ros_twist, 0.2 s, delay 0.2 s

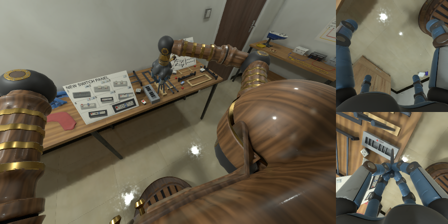R 701 -348 1049, 35 -2 -94, -84 44 -32, 6, tips 0 -13 178, 13 0 178, 0 13 178, -13 0 178. L 471 565 1132, 0 0 -100, 0 -100 0, 195, tips 0 110 179, 110 0 179, 0 -110 179, -110 0 179. Base. Head -32 51. Camera 101 -41 1538, 53 -33 -78, -53 -85 0

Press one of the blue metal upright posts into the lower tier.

right_twist: {linear: {x: 0.035, y: 0.014, z: 0.060}, angular: {x: 0.13, y: 0.47, z: -0.50}}
right_gripper: {position: 0.000}
right_thumb: {thumb_x: 0.000, thumb_y: 0.000, thumb_z: 0.000}
right_index: {index_x: 0.000, index_y: 0.000, index_z: 0.000}
right_middle: {middle_x: 0.000, middle_y: 0.000, middle_z: 0.000}
right_ring: {ring_x: 0.000, ring_y: 0.000, ring_z: 0.000}
left_twist: {linear: {x: 0.000, y: 0.000, z: 0.000}, angular: {x: 0.00, y: 0.00, z: 0.00}}
left_gripper: {position: 0.195}
left_thumb: {thumb_x: 0.000, thumb_y: 0.000, thumb_z: 0.000}
left_index: {index_x: 0.000, index_y: 0.000, index_z: 0.000}
left_middle: {middle_x: 0.000, middle_y: 0.000, middle_z: 0.000}
left_ring: {ring_x: 0.000, ring_y: 0.000, ring_z: 0.000}
cmd_vel: {linear: {x: 0.000, y: 0.000}, angular: {z: 0.00}}
head: {pan: 0.00, tilt: 0.00}
